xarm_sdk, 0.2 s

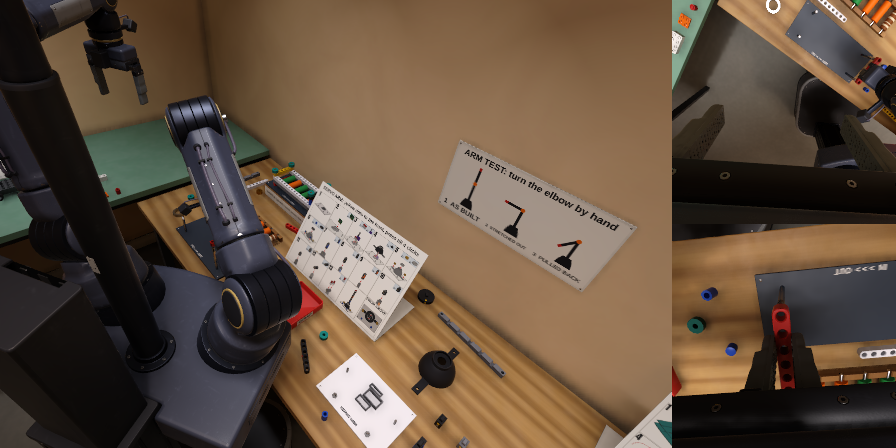R 398 123 136, 0 0 -100, 50 86 0, 14. L 426 375 519, 0 0 -100, 0 -100 0, 110. Base. Camera -290 -400 930, 74 18 -65, 31 -94 10
right.set_servo_cartesian([398.3, 122.9, 136.1, -179.8, 0.0, 149.7])
right.set_gripper_position(106)
left.set_servo_cartesian([426.3, 374.8, 518.9, 179.9, 0.1, 0.0])
left.set_gripper_position(850)
base.move(0.0, 0.0, 0.0)

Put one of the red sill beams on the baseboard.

right.set_servo_cartesian([397.4, 122.4, 126.3, -179.9, 0.0, 149.7])
right.set_gripper_position(0)
left.set_servo_cartesian([426.2, 374.9, 518.9, 180.0, 0.1, 0.0])
base.move(0.1, -0.1, 0.0)
